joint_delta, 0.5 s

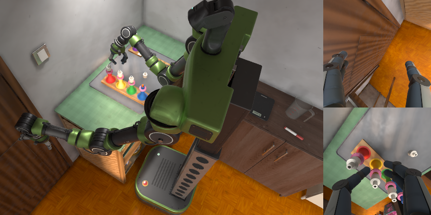R joints 17 17 101 35 -94 128, 580 -312 192, 1 0 -100, -72 -70 0, 30, tips 0 -24 145, 12 23 147, -12 23 147. L joints 12 35 64 0 -111 0, 707 354 145, 47 10 -88, -86 -18 -48, 126, tips 0 75 145, 12 -74 147, -12 -74 147. Torso joints 718. Base. Camera 4 596 1325, 14 -53 -84, -92 -39 9

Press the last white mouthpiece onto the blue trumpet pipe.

R644391522543484342501t500501500i500500500m500500500 L500501498500501500500 B500500500
